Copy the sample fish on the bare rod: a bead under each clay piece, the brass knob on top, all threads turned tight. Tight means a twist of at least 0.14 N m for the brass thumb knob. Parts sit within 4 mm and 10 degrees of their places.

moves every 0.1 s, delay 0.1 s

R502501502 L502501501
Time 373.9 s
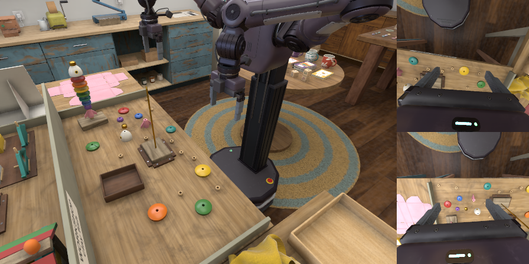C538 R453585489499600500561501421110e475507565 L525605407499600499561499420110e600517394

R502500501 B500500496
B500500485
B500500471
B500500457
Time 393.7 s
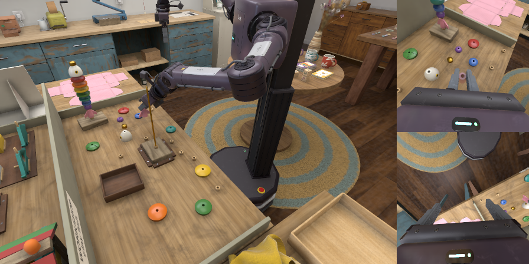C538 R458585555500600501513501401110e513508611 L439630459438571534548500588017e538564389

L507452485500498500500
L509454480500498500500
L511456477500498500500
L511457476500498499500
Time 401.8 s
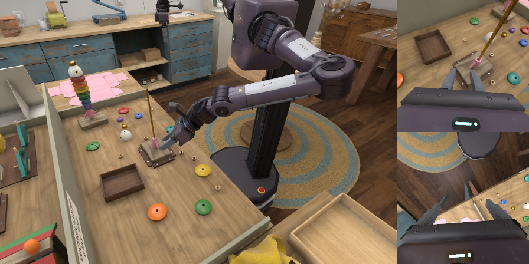C538 R458585555500600501513501401110e513508610 L470637401430571509512500599034e590560385

L502504487500518500500e483492495
L498505489500518500500e474493493
L489505491500517500500
L472505497500515500500
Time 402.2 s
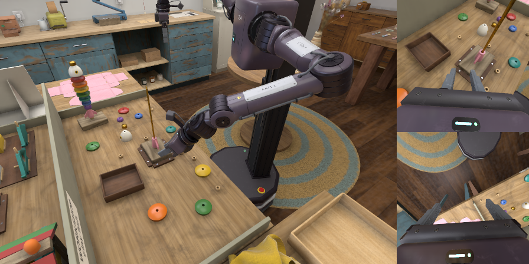C538 R458585555500600501513501401110e513508611 L471639394435571528539500592034e586558384

L459506503500511500500
L452506509
L451506513500501500500
L452507517
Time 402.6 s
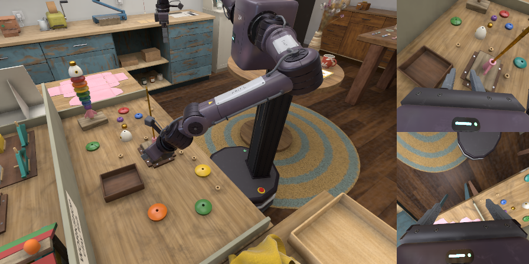C538 R458585555500600501513501401110e513508611 L454642394441571539554499584034e564555382

L455510521
L458514524
L462515524
L472513521
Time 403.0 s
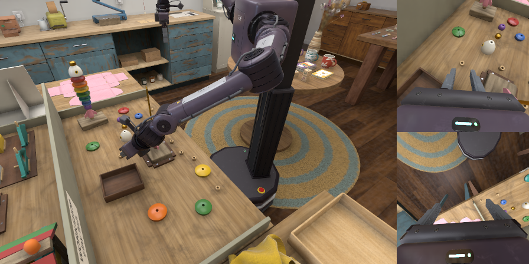C538 R458585555500600501513501401110e513508611 L433646402441571539554499584034e542557386

L483508515
L493503507
hold
hold
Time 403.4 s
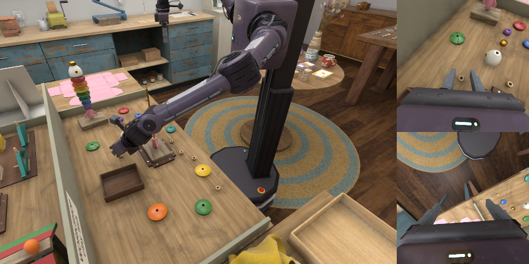C538 R458585555500600501513501401110e513508611 L423651408441571539554499584034e532560391

hold
hold
L502500501
L502500500
hold
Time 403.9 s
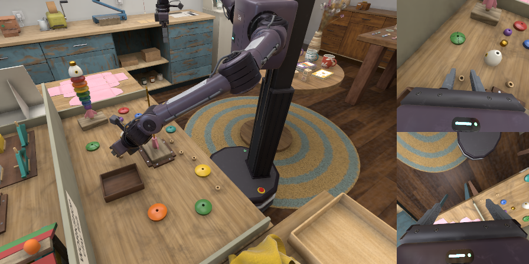C538 R458585555500600501513501401110e513508611 L423651408441571538554499584034e532560391

hold
L502507501
L502514501
L502515501
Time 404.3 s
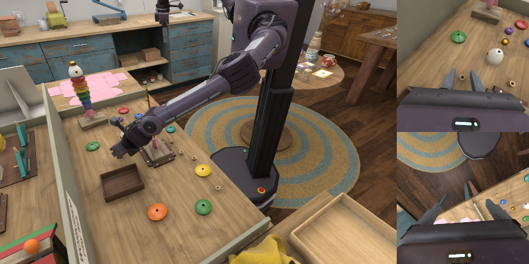C538 R458585555500600501513501401110e513508611 L424653408441571538554499584034e532561391

L501511502
L502506502
hold
hold
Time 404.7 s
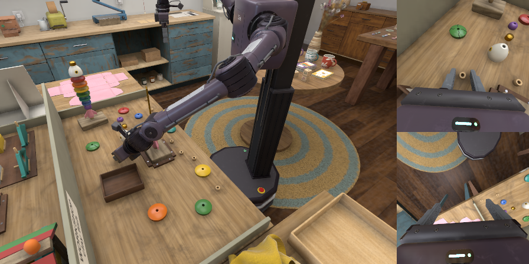C538 R458585555500600501513501401110e513508611 L424657408441571538554499584034e531564393

L501499501499500500478
hold
hold
hold
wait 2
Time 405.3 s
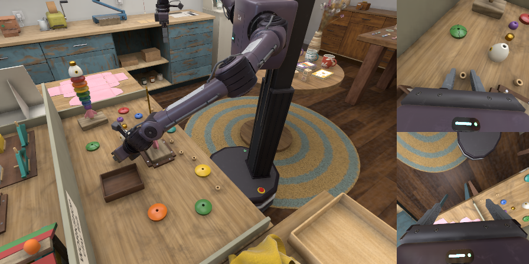C538 R458585555500600501513501401110e513508611 L424657408441571538554500584034e531563393

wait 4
L502500502500500500495
hold
hold
hold
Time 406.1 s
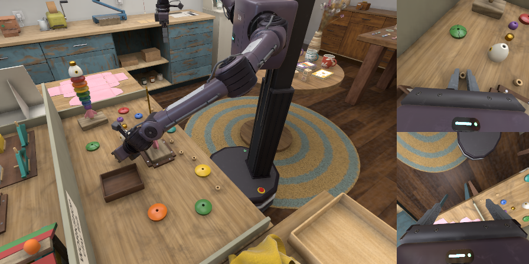C538 R458585555500600501513501401110e513508611 L424657408441571538554500584017e531563393

L502487501
L501474501
L499460500
L498452501
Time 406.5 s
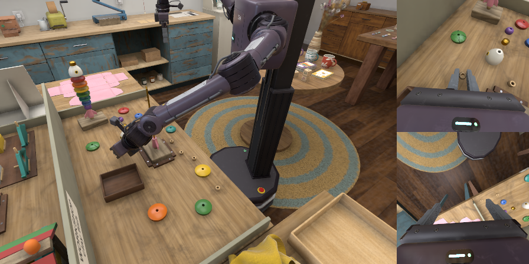C538 R458585555500600501513501401110e513508611 L423650408441571538554500584017e532561391

L496448500
L496448500
L496449501
L497449501500499500500
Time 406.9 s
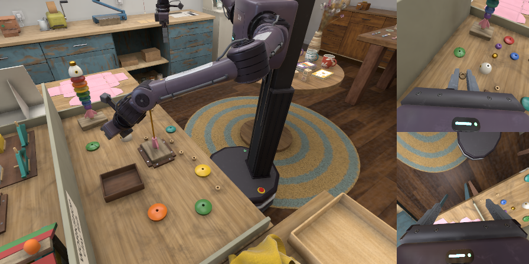C538 R458585555500600501513501401110e513508611 L421627407441571538554500584017e536551389

L503449502500497500500
L510449503500496500500
L519453504500493500500
L526457506500490500500
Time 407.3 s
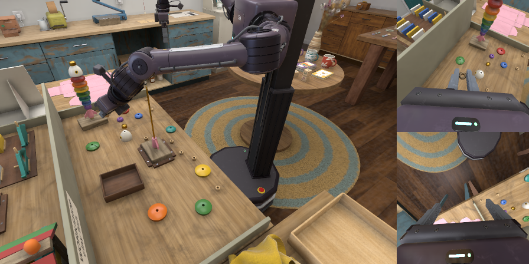C538 R458585555500600501513501401110e513508611 L423604407438571535549500587017e542545387

L531460507500489500500
L534462507500488500500
L535464507500488499500
L537468508501489499500
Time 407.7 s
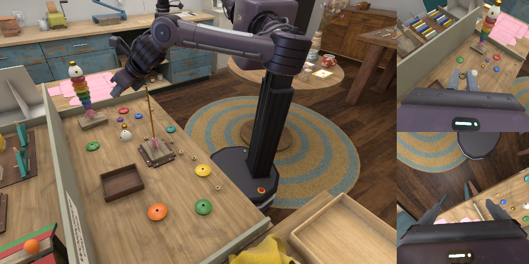C538 R458585555500600501513501401110e513508611 L437587409433570523533501594017e556544383

L539480510501491499500
L540493510500494499500
L534502509
L525506508500500500500
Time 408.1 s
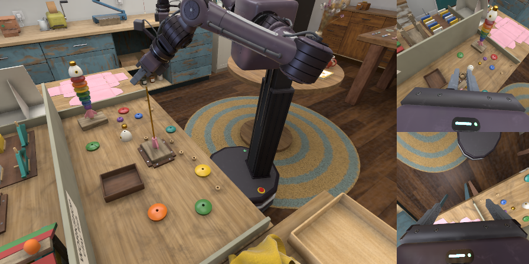C538 R458585555500600501513501401110e513508611 L453579413431571515522500598017e568548382

L514506505
L505502503
hold
hold
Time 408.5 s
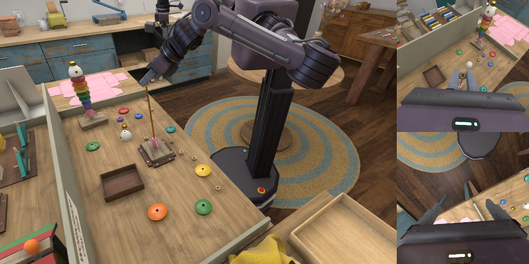C538 R458585555500600501513501401110e513508610 L458581414431571515522500598017e574551382

hold
hold
L501500503
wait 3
L501502502
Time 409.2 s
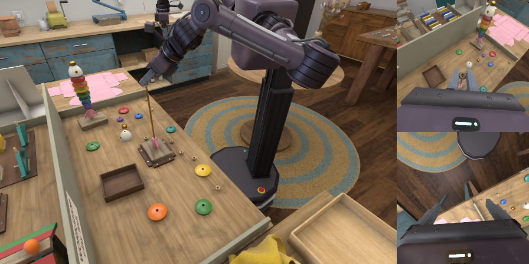C538 R458585555500600501513501401110e513508611 L458581414431571515522500598017e573551382

L501505503
L502508503
L502512502
L501522501
